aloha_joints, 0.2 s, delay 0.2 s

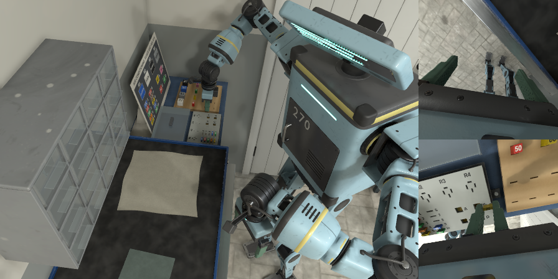R joints 62 100 -95 117 76 -53 52, 210 -522 59, -1 0 -100, -50 -86 0, 18. L joints 94 46 -84 110 90 -94 64, 415 208 251, 0 0 -100, 0 -100 0, 110. Torso joints 520. Base. Camera 727 544 1098, -31 -61 -73, -91 41 5
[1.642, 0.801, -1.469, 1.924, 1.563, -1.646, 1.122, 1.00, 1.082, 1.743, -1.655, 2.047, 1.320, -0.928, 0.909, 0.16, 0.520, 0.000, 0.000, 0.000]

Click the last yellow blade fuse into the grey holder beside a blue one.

[1.642, 0.802, -1.469, 1.924, 1.563, -1.646, 1.122, 1.00, 1.078, 1.579, -1.598, 2.178, 1.184, -1.053, 1.227, 0.00, 0.520, 0.000, 0.000, 0.000]
